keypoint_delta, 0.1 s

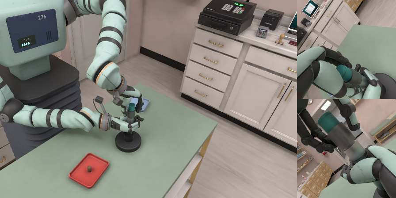R 31 561 615, 83 0 55, 55 0 -83, 0, tips 17 51 94, 18 33 58, 4 32 56. L -8 502 582, 0 100 0, -78 0 -62, 34, tips 13 -16 105, 20 -62 105, 6 -63 105. Base. Camera 664, 6 61 79, 99 -10 0

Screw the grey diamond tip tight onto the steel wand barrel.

R500500499499501500499501500t504510493i500500496m500504494 L500500499507499508491499494t500494500i500505500m500506500 B500500500
